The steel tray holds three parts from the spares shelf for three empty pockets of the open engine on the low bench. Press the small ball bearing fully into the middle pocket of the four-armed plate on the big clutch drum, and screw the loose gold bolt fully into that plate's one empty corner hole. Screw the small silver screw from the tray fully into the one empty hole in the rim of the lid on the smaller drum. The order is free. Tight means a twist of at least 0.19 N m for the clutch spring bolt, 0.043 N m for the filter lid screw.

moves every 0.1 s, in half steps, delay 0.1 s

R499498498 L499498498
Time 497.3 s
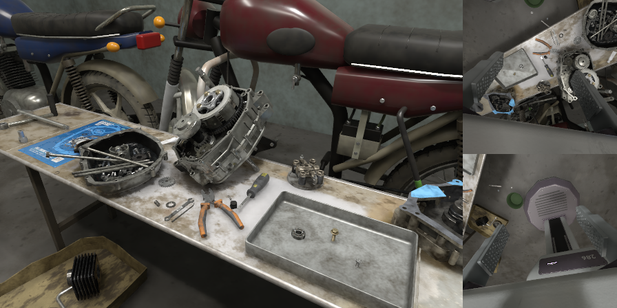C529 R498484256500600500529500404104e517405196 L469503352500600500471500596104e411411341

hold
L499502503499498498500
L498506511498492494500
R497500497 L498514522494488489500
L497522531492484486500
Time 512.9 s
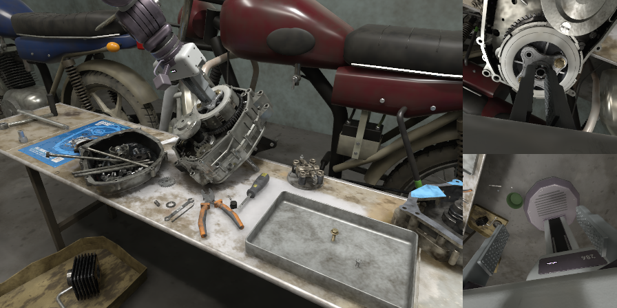C529 R498484255500600500529500404104e517405196 L483560420554580527426529561016e404472364

L515526507500500500500
L518530508
L521534509
hold
hold
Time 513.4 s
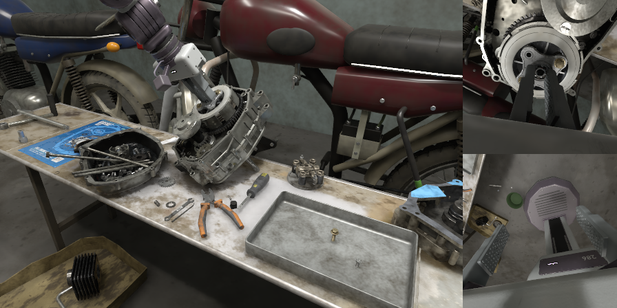C529 R497483254500600500529500404104e517405197 L483560421554580528426529561016e405473364

hold
L515526507
L510516505
L503508501
L497496497
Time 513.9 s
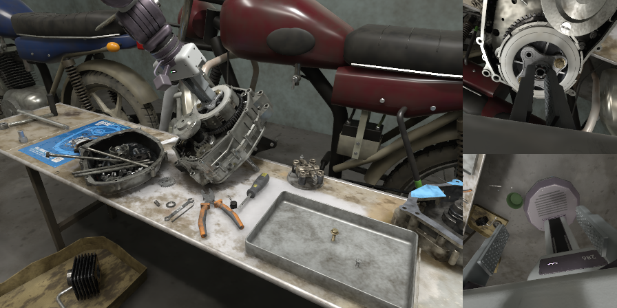C529 R498484255500600500529500404104e517405197 L483560421554580527426529561016e405473364

L486478490
L477460479
L477444451503502501500
L494446421503506503504e451482482
L529474406502510510500
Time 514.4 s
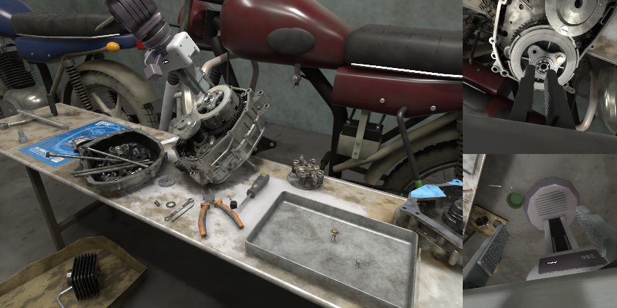C529 R498484256500600500529500404104e517405196 L480553415553580527426528561016e398469361

L558510405500514517500
L582538411498516522500
L587550418497516525500
L586550421495514526500
L582548422495514527500
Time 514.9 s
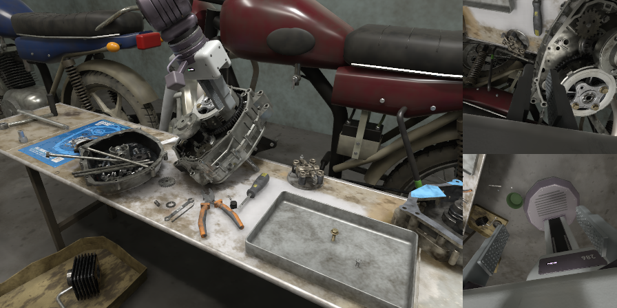C529 R498484256500600500529500404104e517405196 L496558394543588521430518569020e406472364

L580546423495514526500
L582548422495516526500
L580550423495516526500e643530489
L582548422494516524500
L580544423494516524500
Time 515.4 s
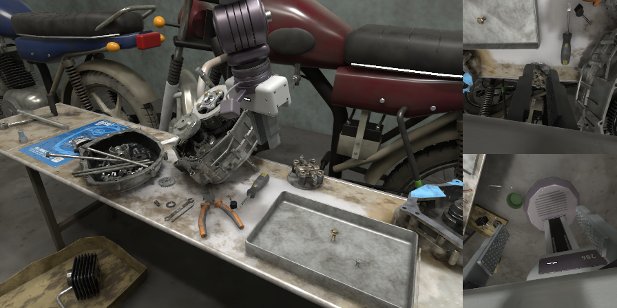C529 R498484256500600500529500404104e517405196 L516571375525596512437507577020e438482366

L579546419492516524500
L580546423492516524500
L578548424491516522500
L572552430493516520500
L556556445496514517500
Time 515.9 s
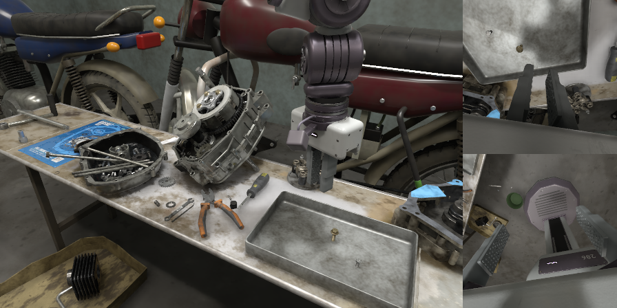C529 R498484256500600500529500404104e516405197 L536583357506600502448501585020e474488354

L534554466497510510500
L512544487
L498526501
hold
hold
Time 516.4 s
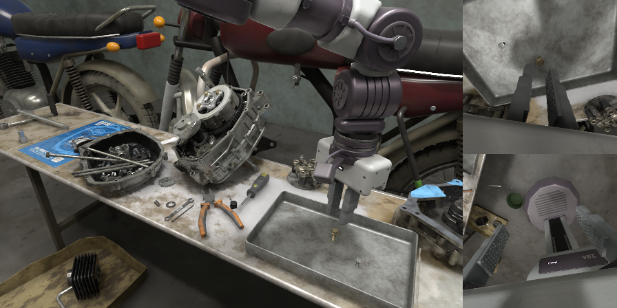C529 R498484256500600500529500404104e516405197 L543593352500600500453500588020e490495339

hold
L499510496
L497524497500498500500
L496532495500496500500
L497528497
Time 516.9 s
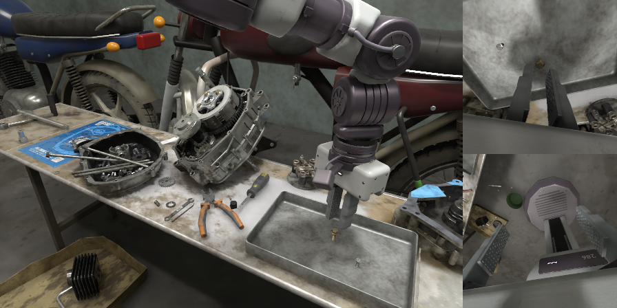C529 R498484256500600500529500404104e516405197 L543597351500600500452500588020e491497338

L497522497
L497516499
L497510497
hold
hold
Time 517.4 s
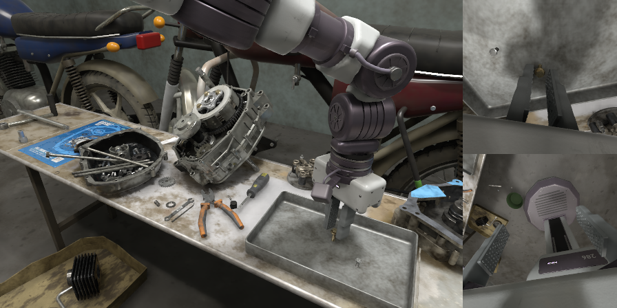C529 R498484256500600500529500404104e516405197 L543602351500600500451500587020e493501334

hold
L497496499502500499480
hold
L497496497500500500500
hold
hold
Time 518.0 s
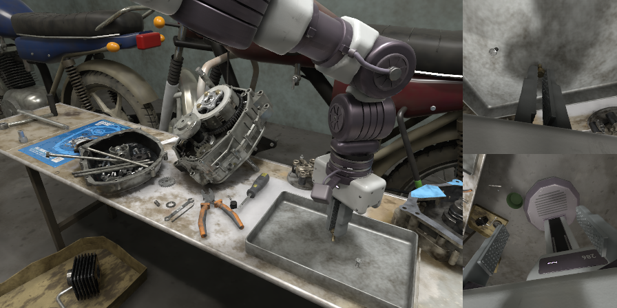C529 R498484256500600500529500404104e516405197 L543602351500600500451500587009e492501334

hold
hold
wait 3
L495498498
hold
hold
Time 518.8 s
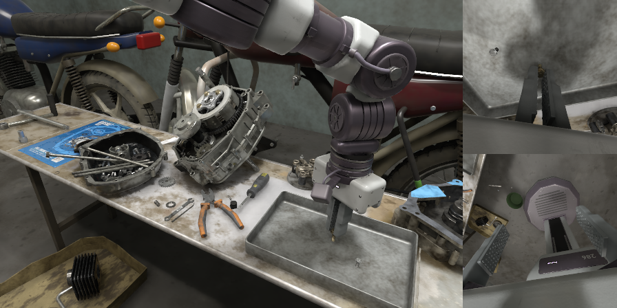C529 R498484256500600500529500404104e516405197 L543602351500600500451500587009e493501334

hold
L497474497
L495450498
L489420506501496497500
L475408514502490493500e446448572
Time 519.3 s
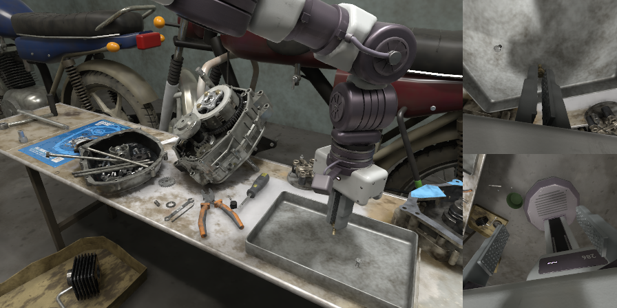C529 R498484256500600500529500404104e516405197 L542596351500600500451500587009e490498338

L454414532501480487500e414452588
L435434548504472482500
L426448558503466480500
L424452561504466477500
L424452559504466477500
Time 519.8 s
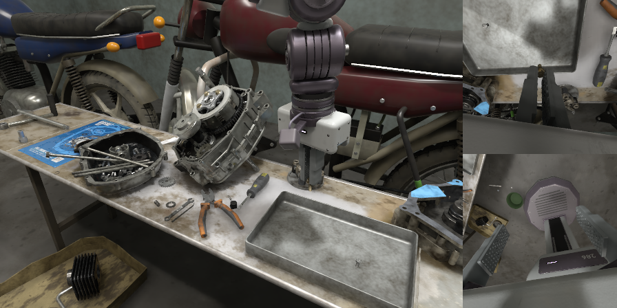C529 R498484256500600500529500404104e516405197 L529579362513599505434505575009e467488357

L422452559504466477500
L424452559504466477500
L424452561502468476500
L424452561499468475500
L424450561496468474500
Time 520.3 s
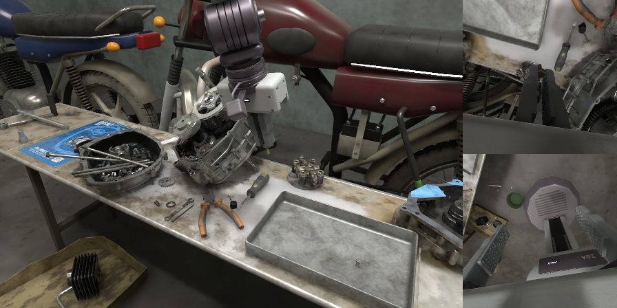C529 R498484256500600500529500404104e517405196 L511567376530594514418518554009e435482367

L424450561496470474500
L426450558496470474500
L424450559496470472500
L424450559496470472500
L424452565496472474500e414462470
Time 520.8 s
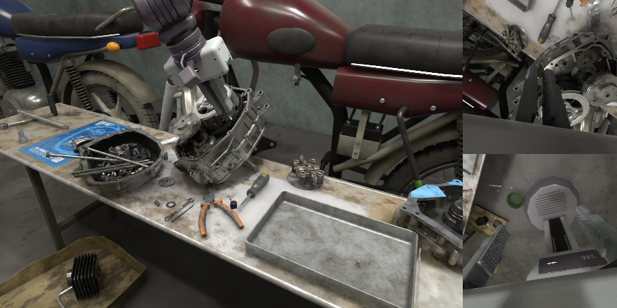C529 R498484256500600500529500404104e517405196 L492556391546586521413539531009e406471364

L426456571498476477500e427472470
L441474576499486485500
L455494575500494494500
L486514552
L506522528
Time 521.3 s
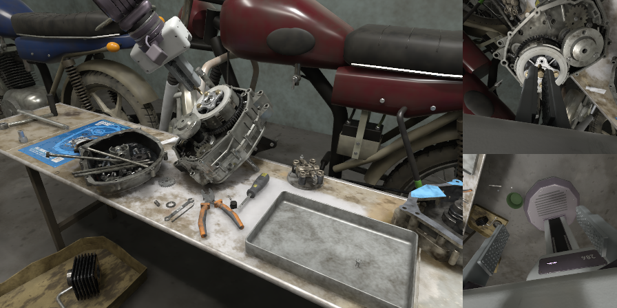C529 R498484256500600500529500404104e517405196 L477550409554580527416551518009e391465358

L513516506
L504506500
hold
hold
hold
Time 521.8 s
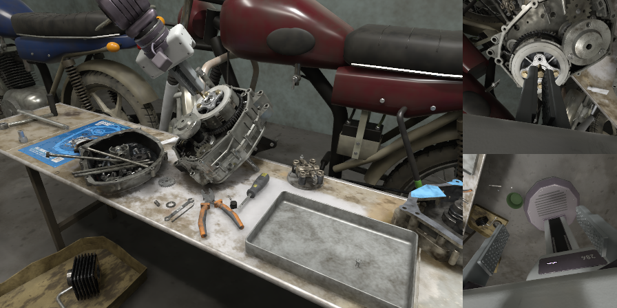C529 R498484256500600500529500404104e517405196 L479553411554580527416550518009e394466360

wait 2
L501496497
hold
L501498497
hold
L499498498
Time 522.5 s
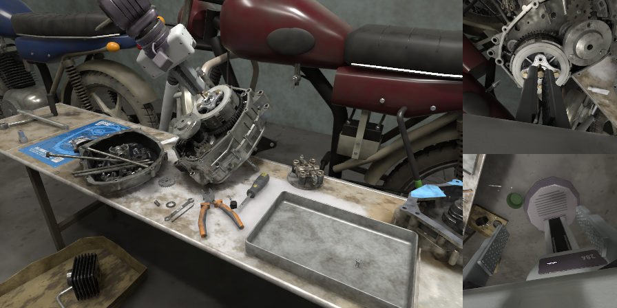C529 R498484256500600500529500404104e517405196 L479553411554580527416550518009e394467360

hold
L503504501
L510516505503502501500
L515524507
L513520506
L508512503502500499500
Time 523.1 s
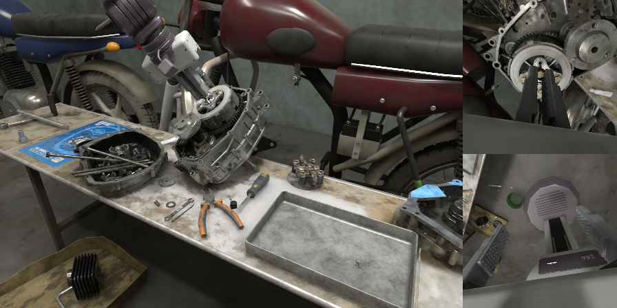C529 R498484256500600500529500404104e517405196 L482556412553580527415550519009e397468361

L504506500
L502504499
hold
L500498500
hold
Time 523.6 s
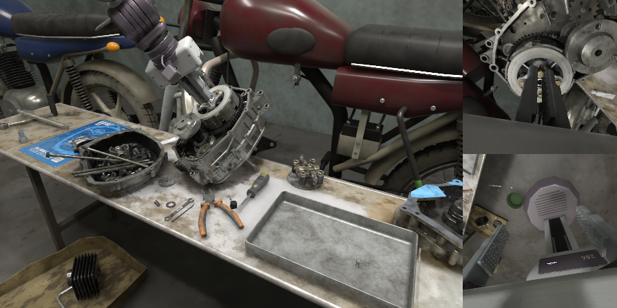C529 R498484256500600500529500404104e517405196 L482558413554580528416550520009e399469362

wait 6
L502500499
L504502500
L504504500
L503504501
L502502499
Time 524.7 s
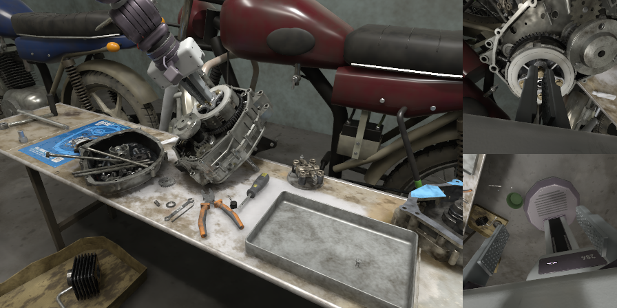C529 R498484256500600500529500404104e517405196 L483559413554580527416550520009e400470362

L502500499503504501500
L499500498513520506500
L499498498526540514500
L499498498545566522500
L499498498557586528500
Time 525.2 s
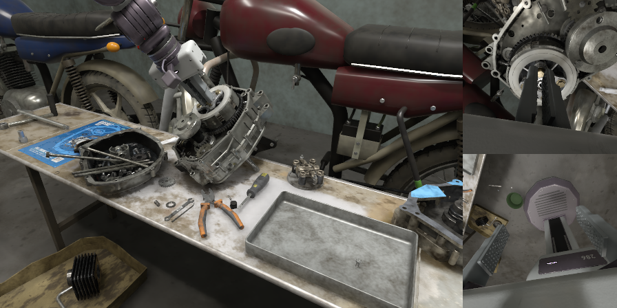C529 R498484256500600500529500404104e517405196 L484560413554580527417544534009e401470362

L499498498565596531500
L499498498566598533500
L499498498568600534500
L499498498566598533500
L499498498568600532500
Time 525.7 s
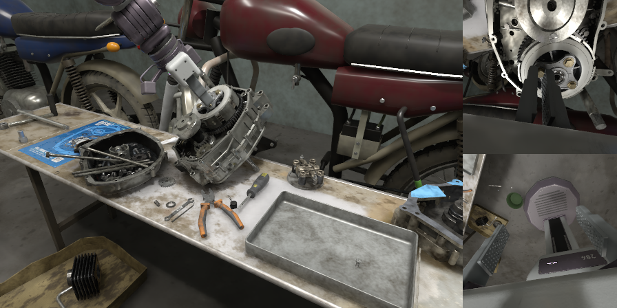C529 R498484256500600500529500404104e517405196 L484560413554580527466491594009e401469363

L499498498566598533500
L497500499568600534500
L497500499568598532500
L497500499568600532500
L497500499566598533500
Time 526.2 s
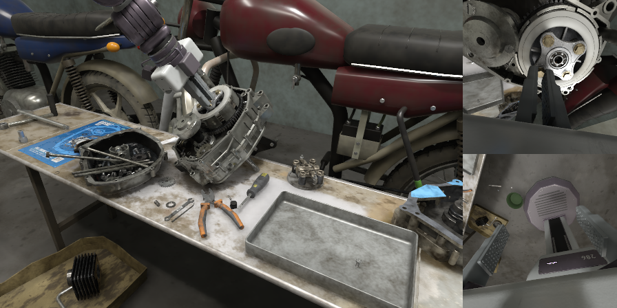C529 R498484256500600500529500404104e517405196 L484560413554580527550444566009e401468363

L496498501566598533500
L496498501568598532500e501506502
L496498501568600532500
L496498501568598532500
L499498503568598532500
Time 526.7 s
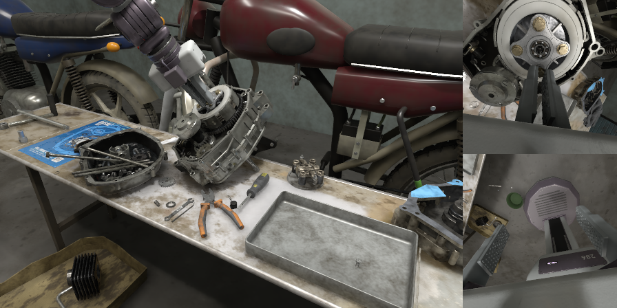C529 R498484256500600500529500404104e516405196 L484560413554580526584453472009e401468363

L499498503568598532500
L499498503568598532500
L499496503568598532500
L499496503568598532500
L499496503568600532500
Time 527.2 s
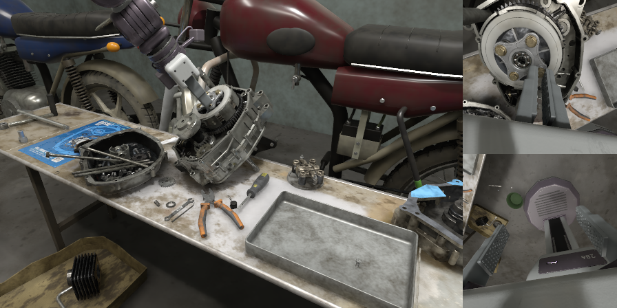C529 R498484256500600500529500404104e516405196 L483560413553580527535508407009e402467363

L501496502568600532500
L501496502563594530500
L500496500542562521500
hold
hold
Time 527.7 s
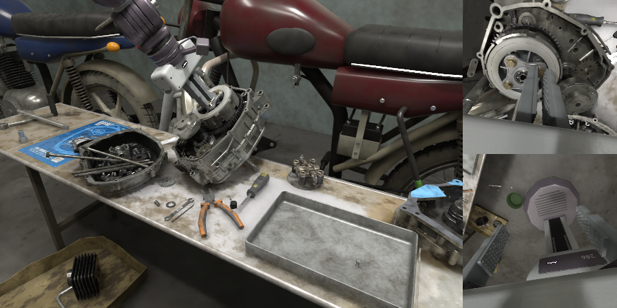C529 R498484256500600500529500404104e516405196 L483560413553580527457553427009e403467363

hold
L499494498499500498510
L499492496497494497508
L499494496476462488500
L499496496453428477500
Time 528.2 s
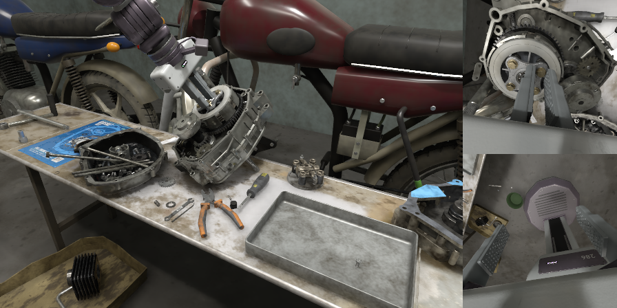C529 R498484256500600500529500404104e517405196 L483560413553580527457553427018e402466363

L499498496437408468500
L499498498434402467500e496512501
L499498498434402467500
L501496497434400467500
L499500496432400468500
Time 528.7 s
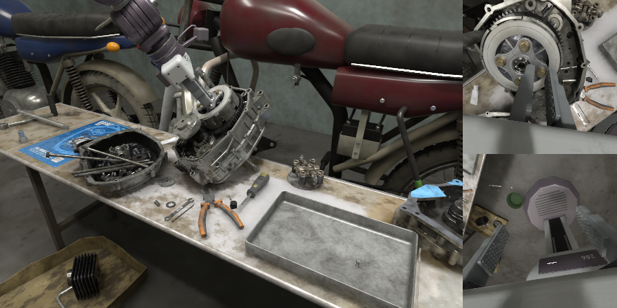C529 R498484256500600500529500404104e517405196 L484559413554580527529513405017e402467363

L501498497432400468500
L499498498434400467500
L499498498434402467500
L499496498434402467500
L499496498434402467500
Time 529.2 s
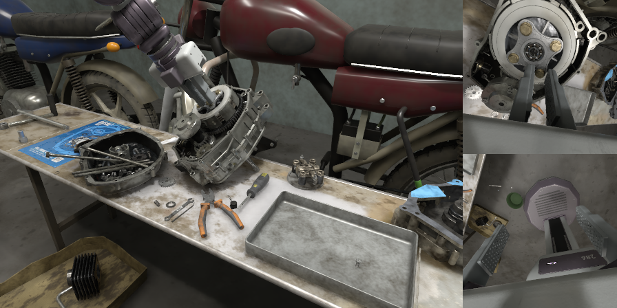C529 R498484256500600500529500404104e517405196 L484560413553580527583455467017e401468363

L499498496434402467500
L497498499434400467500
L499496498432400468500
L499496498434402467500
L499498498434402467500
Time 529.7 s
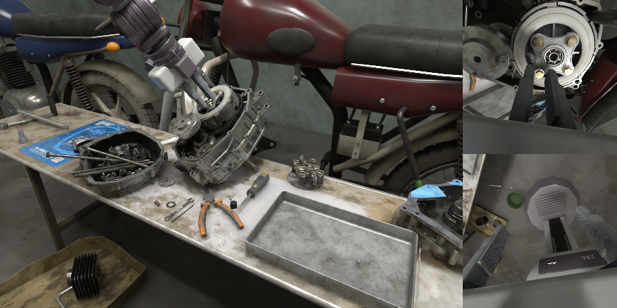C529 R498484256500600500529500404104e517405196 L483559413554580527554443562017e401468363

L497498499434402467500
L499498498432400468500
L499498498432400468500
L499498498434402467500e498510501
L497496499434402467500
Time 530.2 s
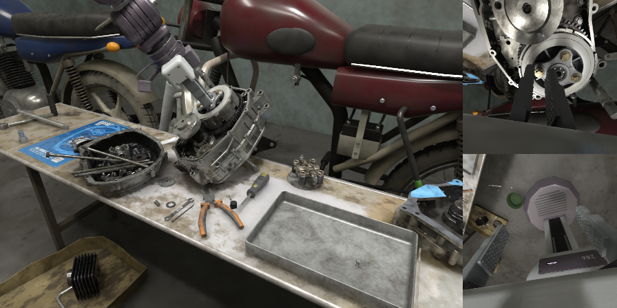C529 R498484256500600500529500404104e517405196 L484560413554580527471488595017e401469363

L499496498434402467500
L499496498435404469500
L499498498445418474500
L499498498458438479483
L499498498476466488500
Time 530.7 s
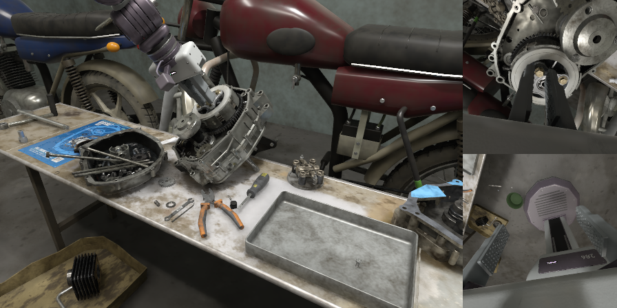C529 R498484256500600500529500404104e516405196 L483559413553580527417542537017e400470362

L499500498494490496500
L499498498513518506500
L499500498528540513500
L499500498543564522500
L499500498556580528500
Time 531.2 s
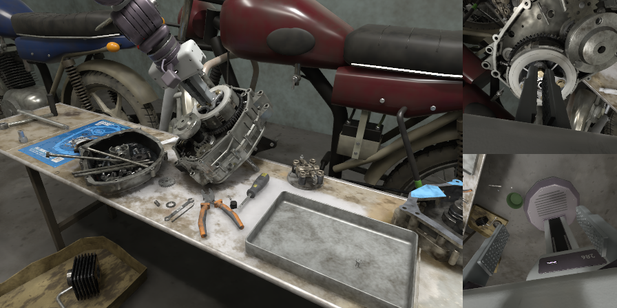C529 R498484256500600500529500404104e516405196 L484560413554580527417544534009e400470362

L499500498561590531500
L499500498563594530500
L497500499563592530500
L497500499563592530500
L497500499563592532500
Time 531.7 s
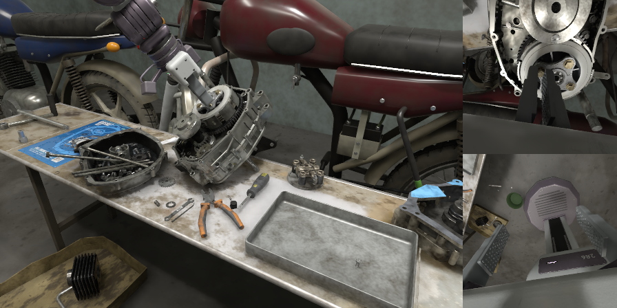C529 R498484256500600500529500404104e516405196 L484559413554580527461495592009e401469363

L497500499563592532500
L498500501563592530500
Re500498504 L498500501563592530500e500506500
L498498501563592530500
L498498501563592532500
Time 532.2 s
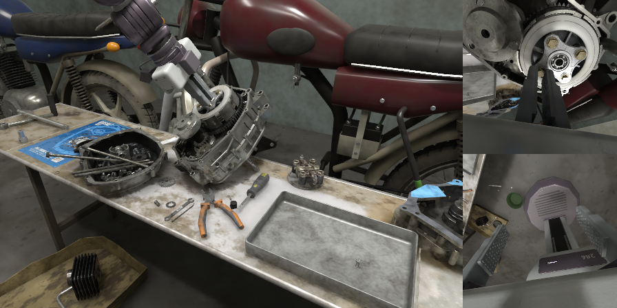C529 R498484256500600500529500404104e516405196 L484560413554580527540448575009e401469363

L498498501563592530500
L499498503564592529500
L499498503563592530500
L499498503563592530500
L499498503563594530500
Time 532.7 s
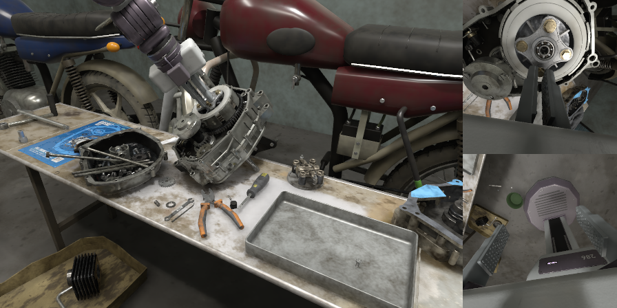C529 R498484256500600500529500404104e516405196 L484560413553580527584446493009e401468363

L499496503564594529500
L499496503564592529500
L501496502563592530500
L501496502563592530500
L501496502563594530500
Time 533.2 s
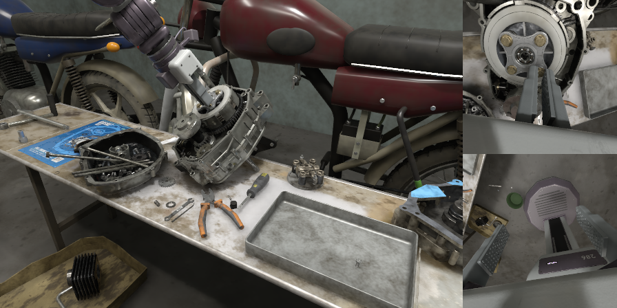C529 R498484256500600500529500404104e516405196 L483560413553580527555492417009e402467363

L501496502563594530500
L500496500563594530500
L502496499564592529500e501506502
L502496499559586527500
L502496499539558517500
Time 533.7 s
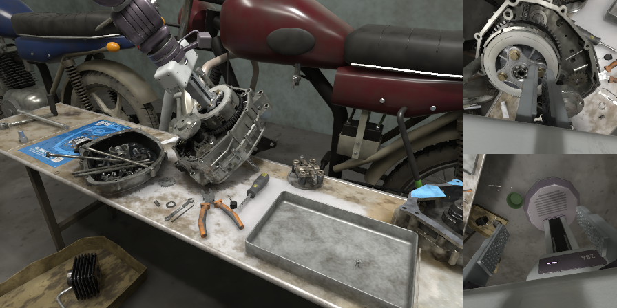C529 R498484256500600500529500404104e516405196 L483560413553580527477545414009e402467363

hold
hold
L501498497500500500500
hold
hold
L499496498500500500510
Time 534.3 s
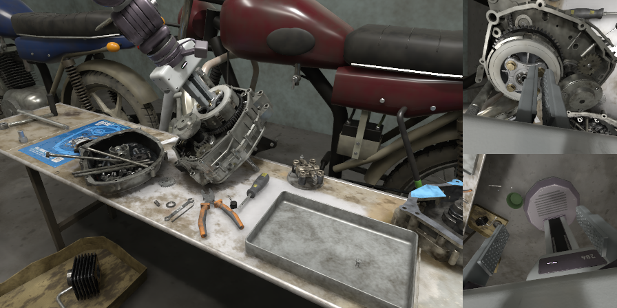C529 R498484256500600500529500404104e517405196 L483560413553580527452555431009e402467363

L499496498497494497508
L499496498476464488500
L499498496450428476500
L499496498437406468500
L499498498434402467500
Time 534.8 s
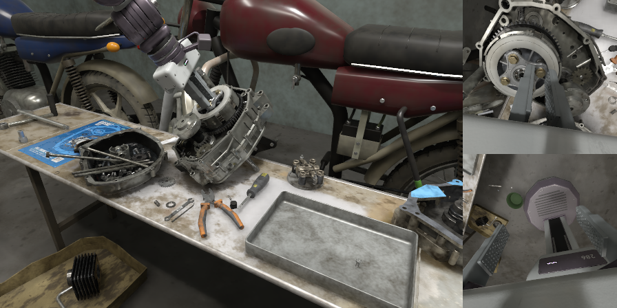C529 R498484256500600500529500404104e517405196 L484560413553580527482542411017e402467363

L499498498434400467500
L497498497434402467500
L499496498434400467500
L499496498434402467500
L499498498432400468500
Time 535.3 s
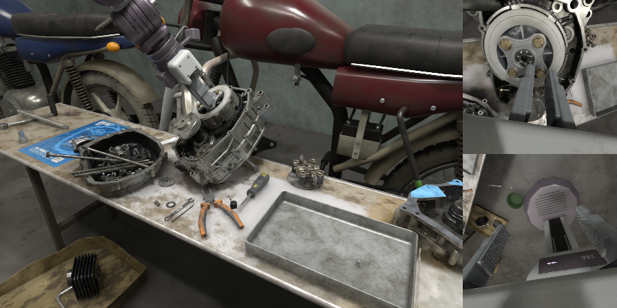C529 R498484256500600500529500404104e517405196 L484560413554580527563484424017e402467363

L497498499432400468500
L499496498434402467500
L499496498434400467500
L499498498434402467500
L499498498434402467500
